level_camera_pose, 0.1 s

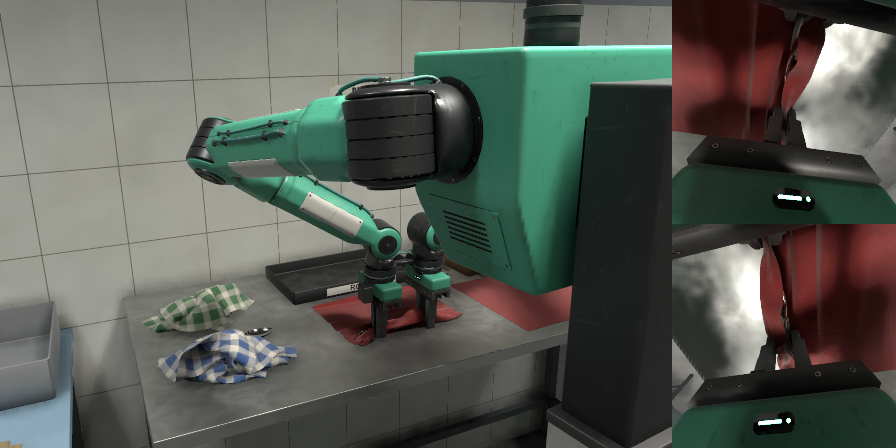R 187 552 1162, -1 100 3, -42 -3 91, 22. L 79 552 1116, -1 100 3, 42 4 -91, 8. Base. Camera 567, -1 27 96, 100 3 0
R547638540499600503458497591022 L520638529499600503542504409008 B500500500

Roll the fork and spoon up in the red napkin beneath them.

R547638541499600503459497591020 L520638529499600503541503409007
